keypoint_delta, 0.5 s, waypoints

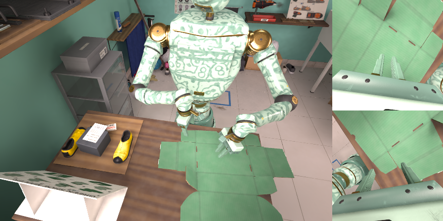R 105 725 616, 20 98 5, -46 13 -88, 71. L 239 764 494, -34 94 -3, -26 -6 96, 20. Base. Camera 838, -1 70 71, 100 1 0

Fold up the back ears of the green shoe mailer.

R439511460569466433555490527 L559495445537511465547509515 B500500500
